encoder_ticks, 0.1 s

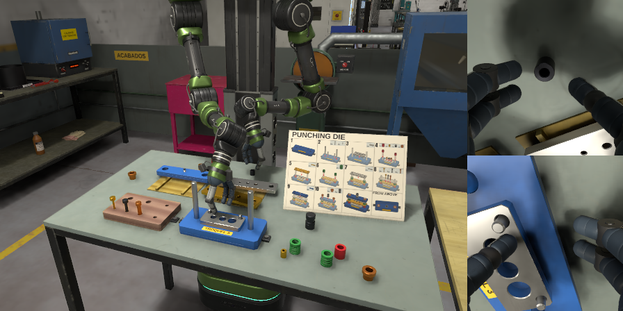R joints -37 29 63 -34 -68 -121, 598 97 940, 2 0 -100, -96 27 -2, 48, tips 0 -33 144, 12 32 147, -12 32 147. L joints -48 -28 127 -36 -103 -87, 248 112 936, -5 -7 -100, 61 79 -9, 40, tips 0 29 146, 12 -28 146, -12 -28 146. Torso joints 754. Base. Camera 1504 453 1540, -87 -29 -40, -31 95 -2
1627,2377,2769,1662,1272,669,48,0,-33,144,12,32,147,-12,32,147,1505,1733,3492,1643,872,1054,40,0,29,146,12,-28,146,-12,-28,146,754,0,0,2048

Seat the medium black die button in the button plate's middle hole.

1630,2381,2736,1665,1290,679,49,0,-34,145,12,32,147,-12,33,146,1510,1735,3492,1643,873,1049,40,0,29,145,12,-28,146,-12,-28,146,753,0,0,2048
